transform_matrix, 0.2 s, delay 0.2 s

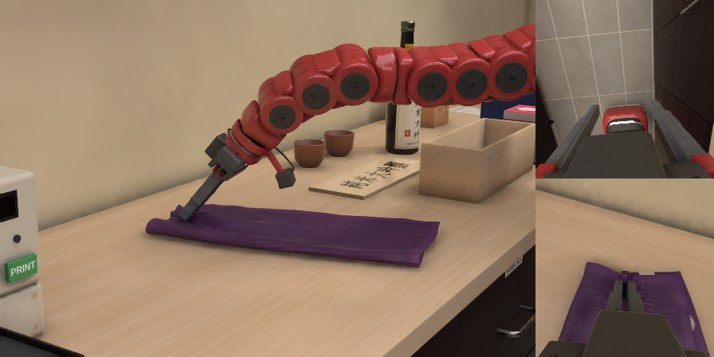R 544 -758 27, 16 -62 -77, -97 -24 -1, 7. L 659 -50 95, 0 0 -100, 0 -100 0, 80. Camera 1584 57 407, -82 -52 -24, -54 84 1
right matrix: 0.183 -0.970 0.162 0.544 -0.747 -0.245 -0.618 -0.758 0.639 -0.008 -0.769 0.027; gripper: 0.007
left matrix: 1.000 0.000 -0.003 0.659 0.000 -1.000 0.004 -0.050 -0.003 -0.004 -1.000 0.095; gripper: 0.080

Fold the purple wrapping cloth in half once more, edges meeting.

right matrix: 0.136 -0.964 0.228 0.528 -0.809 -0.241 -0.536 -0.707 0.572 -0.112 -0.813 0.096; gripper: 0.006
left matrix: 1.000 0.000 -0.001 0.659 0.000 -1.000 0.002 -0.050 -0.001 -0.002 -1.000 0.095
